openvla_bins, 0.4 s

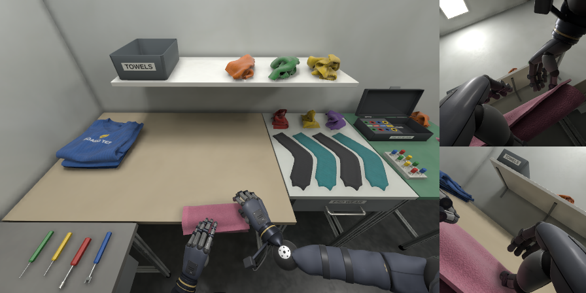R 72 225 647, -33 8 94, -33 -94 -3, 34, tips 15 22 124, 21 71 125, 4 72 125, -13 72 122, -28 74 109. L -28 316 608, 38 -41 83, -11 87 48, 96, tips 15 10 123, 21 -104 125, 4 -104 126, -13 -105 121, -27 -100 105. Base. Head 0 43. Camera 645, 0 -73 -68

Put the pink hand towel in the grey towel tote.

128 128 128 128 128 128 98 128 128 128 128 128 128 128 128 128 128 128 128 128 128 128 138 110 147 128 128 128 255 128 128 128 128 128 128 128 128 128 128 128 128 128 128 128 128 128 128 128 128
